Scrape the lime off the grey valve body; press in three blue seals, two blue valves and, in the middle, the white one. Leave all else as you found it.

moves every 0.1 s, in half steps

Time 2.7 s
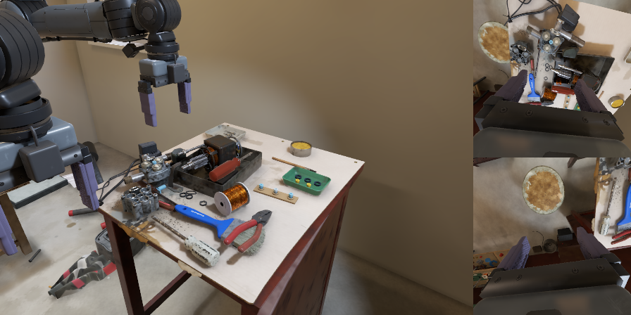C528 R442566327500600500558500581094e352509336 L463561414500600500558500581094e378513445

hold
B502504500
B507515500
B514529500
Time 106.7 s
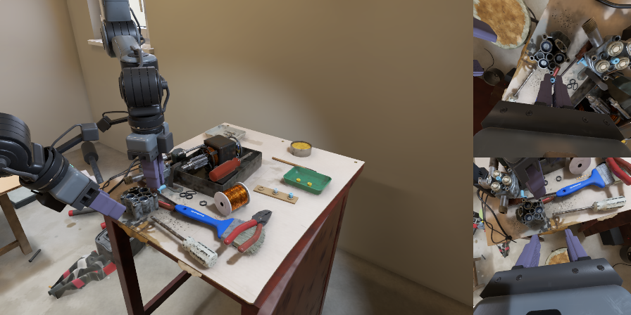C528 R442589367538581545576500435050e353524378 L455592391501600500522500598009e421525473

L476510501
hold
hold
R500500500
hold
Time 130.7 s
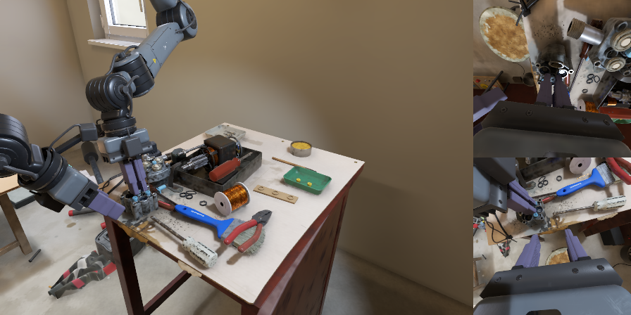C528 R442589367538581545576500435050e350525372 L447596390519596481571500570009e458516485

L498500502
L498500502
L498500498506500506500
L500502494514500516500
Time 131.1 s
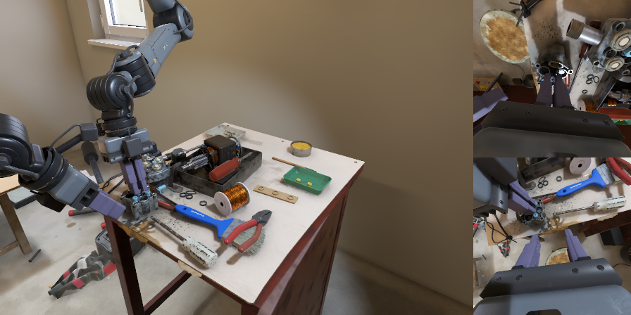C528 R442589367538581545576500435050e350525372 L447596390516597484571500570009e456517485

L500502496521500521500
L502504500525500521500
L502504502523500519500
L502504502512500512500
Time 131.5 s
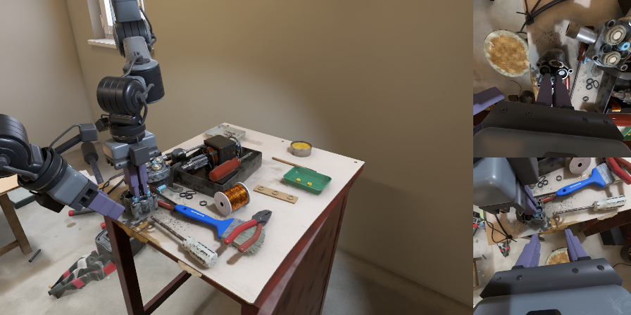C528 R442589367538581545576500435050e350525372 L447596390500600499571501570009e429525475

hold
L502500502
hold
L500500500500500500510
L500500500500500500509
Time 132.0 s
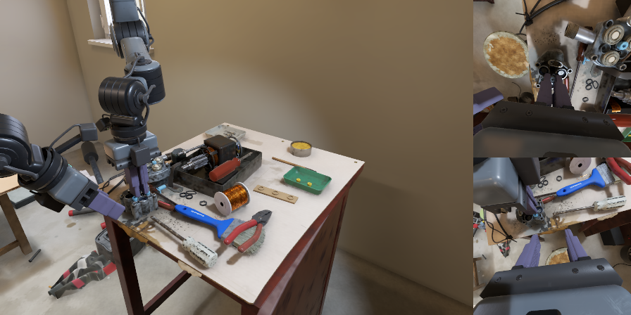C528 R442589367538581545576500435050e350525372 L448596390500600500571500570009e427525474

hold
hold
hold
L500492500
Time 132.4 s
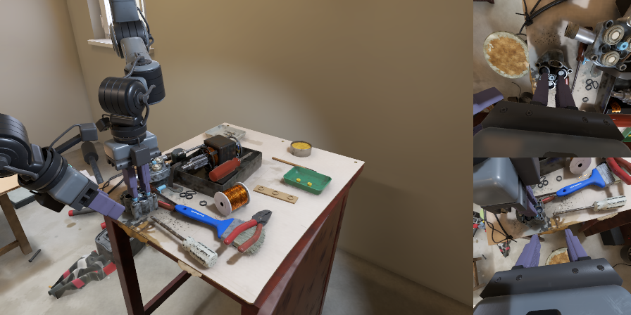C528 R442589367538581545576500435050e350525372 L447597390500600500571500570018e427525474

L502480500500500500513
L520466497
L550454495500500500534
R508502512502500498500 L574460494
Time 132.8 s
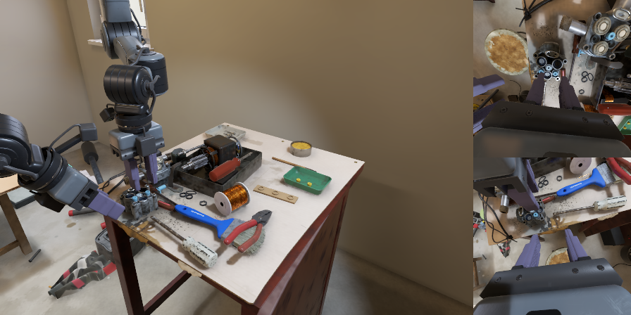C528 R442589367538581545576500435050e350525372 L453589390500600499571500570038e420526470

R517506528506500494500 L590474492500500500535
R519508540510500492500 L600480493
R519506542512500492500 L602480491500500500528
R519506538510500492500 L596482491
